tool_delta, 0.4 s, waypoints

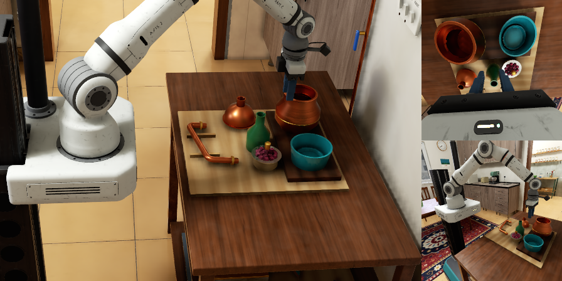R 290 1051 1715, 0 100 1, 12 1 -99, 34. Base. Camera 1263, 3 58 81, 100 -6 0

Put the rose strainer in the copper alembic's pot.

R442580556499500500512 B500500500
